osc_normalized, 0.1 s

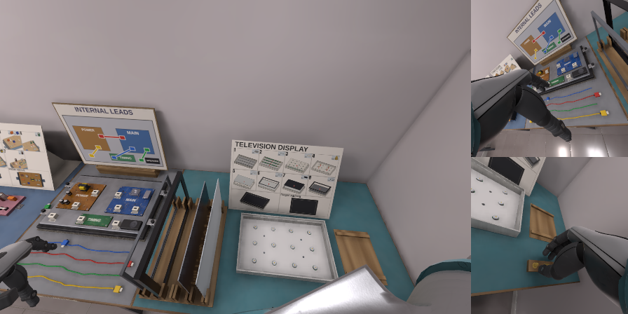R 37 -404 70, 0 0 -100, 53 -85 0, 22, tips 15 28 125, 24 65 126, 6 65 126. L 375 347 246, 0 0 -100, -100 0 0, 96, tips 15 12 123, 21 -106 124, 4 -106 125. Base. Head -20 45. Camera 96 -28 751, 67 -25 -70, -35 -94 0

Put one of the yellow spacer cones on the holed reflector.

[0.000, 0.000, 0.000, 0.000, 0.000, 0.000, 0.54, 0.000, 0.000, 0.000, 0.000, 0.000, 0.000, 0.000, 0.000, 0.000, 0.000, 0.000, 0.000, 0.000, 0.000, 0.000, -1.00, 0.000, 0.000, 0.000, 0.000, 0.000, 0.000, 0.000, 0.000, 0.000, 0.000, 0.000, 0.000, 0.000, 0.000]
